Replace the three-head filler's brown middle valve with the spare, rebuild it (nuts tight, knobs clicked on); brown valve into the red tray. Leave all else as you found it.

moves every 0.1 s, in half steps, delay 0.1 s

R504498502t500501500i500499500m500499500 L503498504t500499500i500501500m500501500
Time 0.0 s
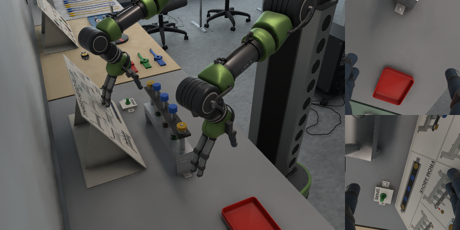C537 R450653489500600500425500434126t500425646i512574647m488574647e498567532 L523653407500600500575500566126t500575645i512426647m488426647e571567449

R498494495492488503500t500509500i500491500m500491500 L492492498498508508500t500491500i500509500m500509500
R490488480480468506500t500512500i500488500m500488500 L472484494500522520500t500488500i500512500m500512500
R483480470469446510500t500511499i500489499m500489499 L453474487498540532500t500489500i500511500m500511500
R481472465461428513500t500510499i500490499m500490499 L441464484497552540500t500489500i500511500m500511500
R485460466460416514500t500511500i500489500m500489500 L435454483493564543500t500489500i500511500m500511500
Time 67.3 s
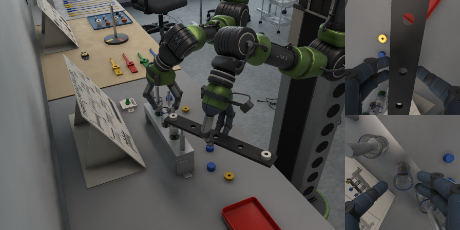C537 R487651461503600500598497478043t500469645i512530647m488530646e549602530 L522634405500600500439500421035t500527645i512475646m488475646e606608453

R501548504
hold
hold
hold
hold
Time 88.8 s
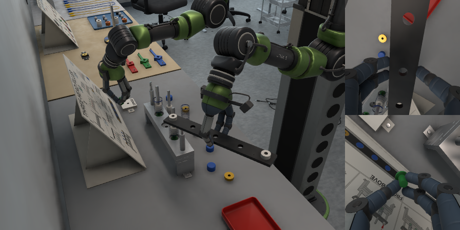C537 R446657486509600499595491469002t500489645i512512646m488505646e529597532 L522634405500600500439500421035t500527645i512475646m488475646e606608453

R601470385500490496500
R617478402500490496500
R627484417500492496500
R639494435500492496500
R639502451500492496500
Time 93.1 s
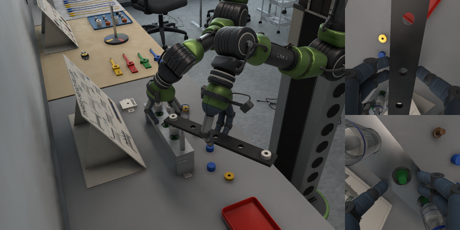C537 R487661459506600499597494478043t500469646i512530647m488530647e548602529 L522634405500600500439500421035t500527645i512475646m488475646e606608453

R535440512500504500500
R563448528500508500500
R589460549500510502500
R597478576502514502500
R591494598502516502500
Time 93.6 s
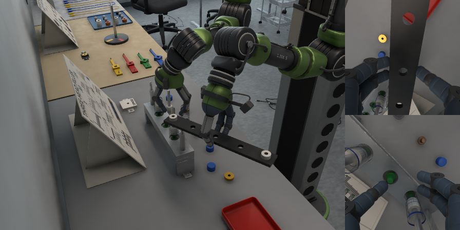C537 R496652463505600498597494475043t500469646i512530647m488530647e552604533 L522634405500600500439500421035t500527645i512475646m488475646e606608453

R566510617502518502500
R541524628502518502500
R513540625502516502500
R494548610502512502500
R488550579
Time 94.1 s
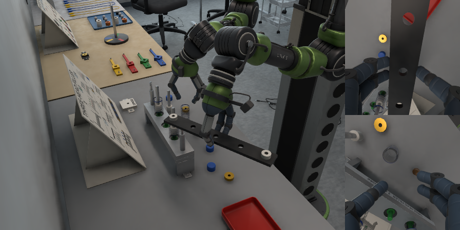C537 R506655485503600498593496464043t500469646i512530647m488530647e563608552 L522634405500600500439500421035t500527645i512475646m488475646e606608453

R490544549
R495530524500502500500
hold
hold
R502502502
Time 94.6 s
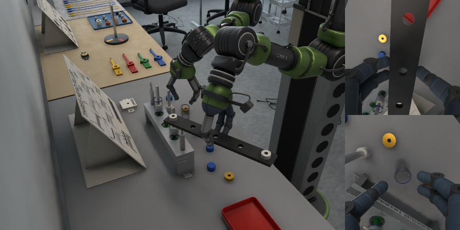C537 R504662493503600498592497462043t500469646i512530647m488530647e567608558 L522634405500600500439500421035t500527645i512475646m488475646e606608453

hold
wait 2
R502520500500500502500
R502542498
R502570498
R502584498
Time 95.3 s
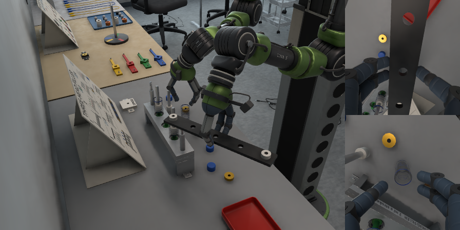C537 R504664493503600498592497462043t500469646i512530647m488530647e567608558 L522634405500600500439500421035t500527645i512475646m488475646e606608453

R502578500
R502560500500500500500
R502536502
hold
hold
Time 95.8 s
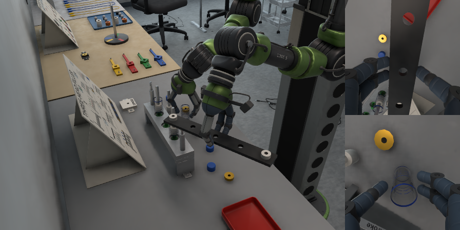C537 R504678492503600499592497462043t500469646i512530647m488530647e567608557 L522634405500600500439500421035t500527645i512475646m488475646e606608453

hold
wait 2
Rt500505500i500495500m500495500
hold
Rt500505500i500495500m500495500
Rt500506500i500495500m500495500
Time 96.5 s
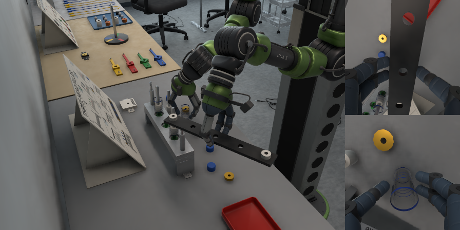C537 R504678492502600499592497462037t500473646i512527647m488526647e567608557 L522634405500600500439500421035t500527645i512475646m488475646e606608453

Rt500505500i500495500m500495500
Rt500506500i500495500m500495500
Rt500506500i500495500m500495500
Rt500501500i500499500m500499500
R500500500t500504498i500497499m500497499
Rt500505498
Rt500506498i500495499m500495499
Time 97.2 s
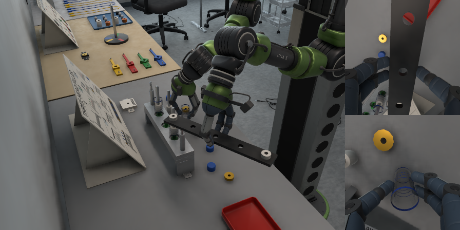C537 R504678492502600499592497462025t500479646i512521647m488521647e567608557 L522634405500600500439500421035t500527645i512475646m488475646e606608453

hold
hold
R502490502
R502480502
R502476502
R502476500
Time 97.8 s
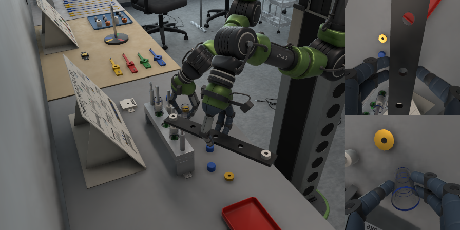C537 R504677492503600499592497462024t500479646i512520647m488521647e567608557 L522634405500600500439500421035t500527645i512475646m488475646e606608453

R502484500
hold
hold
hold
hold
R505476491
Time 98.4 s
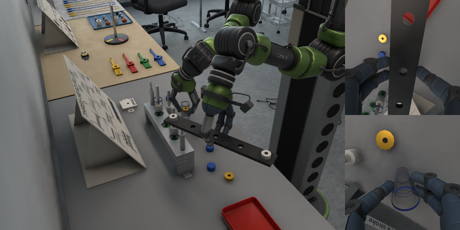C537 R504675492502600499592497462024t500479646i512520647m488521647e567608558 L522634405500600500439500421035t500527645i512475646m488475646e606608453

R511454477500498500500
R514428449500494500500
R515414425500492500500
R506408404500488498500
R493406392500486498500
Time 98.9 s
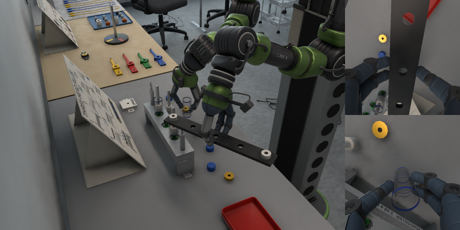C537 R506665485502600499593497464024t500479646i512520647m488521647e565608555 L522634405500600500439500421035t500527645i512475646m488475646e606608453

R467412391500484498500
R444420398500484498500
R418436415498484498500
R405456434498484498500
R417488457
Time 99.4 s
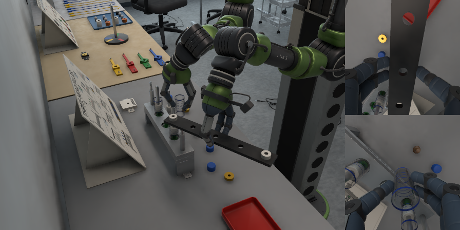C537 R497650466504600499596496474024t500479646i512520647m488521647e556606538 L522634405500600500439500421035t500527645i512475646m488475646e606608453

R436516476498492500500
R465536490
R484540498
R496530500
R500518502
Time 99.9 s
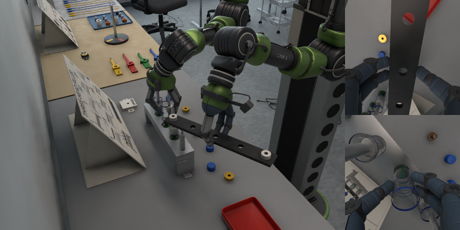C537 R487654461505600499598495478024t500479646i512520647m488521647e549603530 L522634405500600500439500421035t500527645i512475646m488475646e606608453

hold
hold
hold
hold
R502506502
R501516504
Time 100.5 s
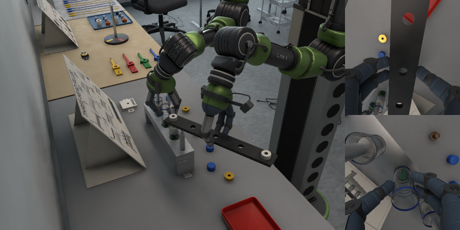C537 R487655461504600499598495478024t500479646i512520647m488521647e549603530 L522634405500600500439500421035t500527645i512475646m488475646e606608453

R501522504
R501522504
R502514502
hold
hold
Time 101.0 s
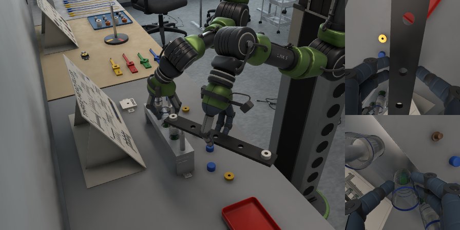C537 R487659461504600499598495478024t500479646i512520647m488521647e549603531 L522634405500600500439500421035t500527645i512475646m488475646e606608453

hold
Rt500504499i500496499m500496499
R500498502t500501500i500499500m500499500
R500496502t500499500i500501500m500501500
Rt500498500i500502500m500502500
Rt500497500i500504500m500503500
Rt500496500i500505500m500505500
Rt500492500i500508500m500508500
Rm500506499
Ri500504499
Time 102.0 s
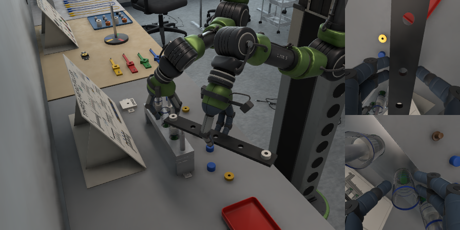C537 R487659461504600499598495478036t500474646i512527647m488526647e549603531 L522634405500600500439500421035t500527645i512475646m488475646e606608453

hold
R502494502t500505500i500494500m500495500
R502470502i500495500m500495500
R504442502t500506500i500495500m500495500
R505412505t500505500i500494500m500495500
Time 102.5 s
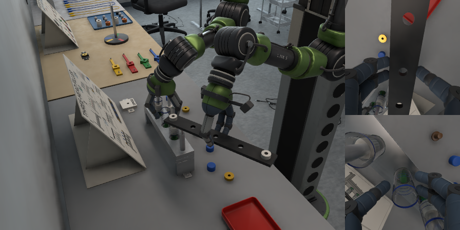C537 R487657461504600499598496478035t500474646i512526647m488526646e549603531 L522634405500600500439500421035t500527645i512475646m488475646e606608453

R512396514t500505498i500496499m500497499
R531398540500504498500t500517494i500487496m500488497
R550412571500508498500t500505498i500497499m500497499
R559440606500512498500t500510497i500492498m500492498
R557466630500514498500t500492503i500505502m500504502
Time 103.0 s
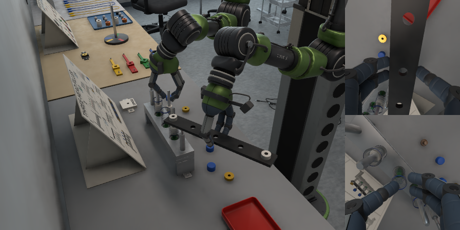C537 R491639467504600498597495476014t500486642i512517645m488517645e551604533 L522634405500600500439500421035t500527645i512475646m488475646e606608453

R538492646500514496500t500492503
R517514653500514496500
R492534650500514496500t500496501
R470552641500514496500
R457570620500512498500
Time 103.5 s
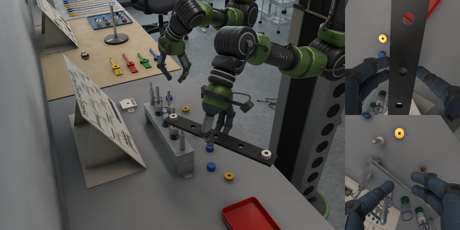C537 R496640494506600497594493468025t500478645i512521646m488521647e562608551 L522634405500600500439500421035t500527645i512475646m488475646e606608453

R454580599502510498500
R464578566
R479566540502504500500
R492542519
hold
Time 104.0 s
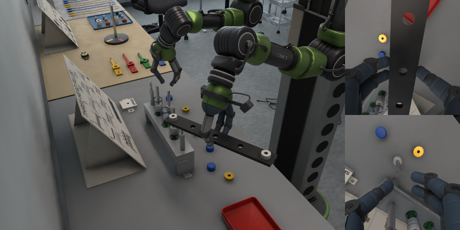C537 R489653509508600497592492463026t500478645i512521646m488521647e567608557 L522634405500600500439500421035t500527645i512475646m488475646e606608453

hold
hold
hold
R500522498
R498546498498502500500
R498574498
